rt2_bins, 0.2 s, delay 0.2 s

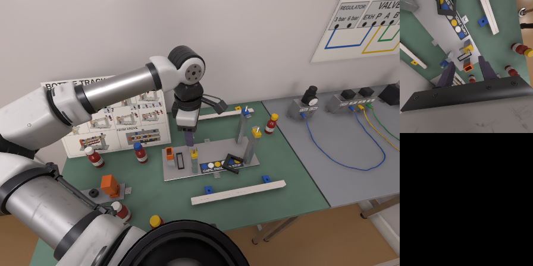R 602 -68 211, -1 -2 -100, -94 34 0, 54. Base. Camera 246 -16 626, 65 -14 -75, -21 -98 0

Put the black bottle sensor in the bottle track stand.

0 129 98 96 100 140 106 52 128 128 128
